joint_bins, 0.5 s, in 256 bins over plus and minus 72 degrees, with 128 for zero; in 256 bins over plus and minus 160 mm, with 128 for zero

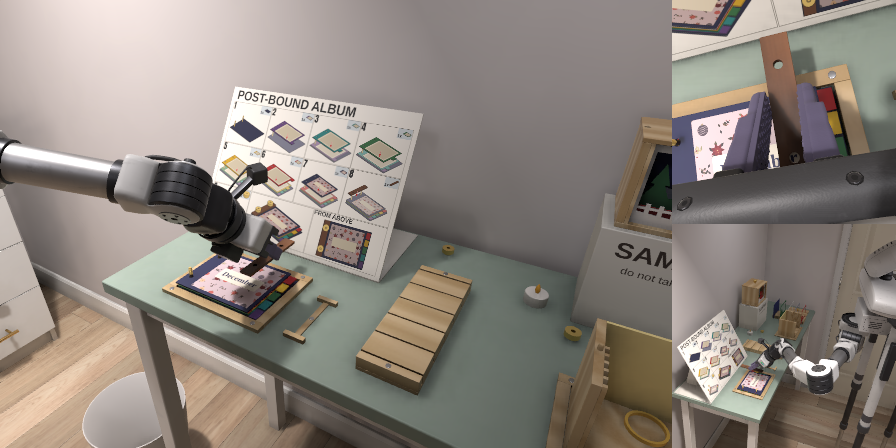R joints -72 92 106 140 143 59 -74, 691 -13 69, 66 -14 -74, -20 -98 1, 21. Torso joints 632. Base. Camera 131 -333 468, 83 29 -48, 34 -94 1

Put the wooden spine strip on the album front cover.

102 137 134 125 122 102 145 1 128 128 128 128
